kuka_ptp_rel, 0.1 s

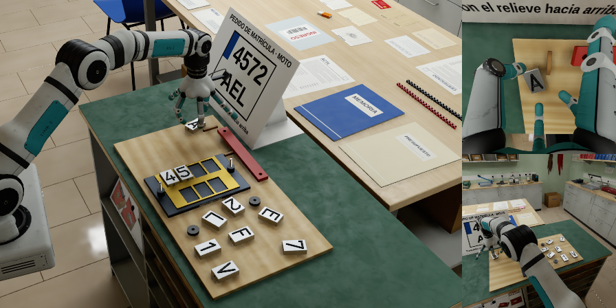R joints -30 51 59 0 71 165, 661 348 911, -1 0 -100, -71 -71 1, 78, tips 0 -48 146, 110 -35 132, 28 38 146, -27 38 146, -113 -37 129. Torso joints 606. Base. Camera 199 -1145 1990, 28 73 -62, 94 -35 1

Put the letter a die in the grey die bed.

PTP_REL {A1 -0.01, A2 0.21, A3 0.16, A4 0.00, A5 -0.37, A6 0.00}
SET_middle({middle_x -0.3, middle_y -1.4, middle_z 0.1})
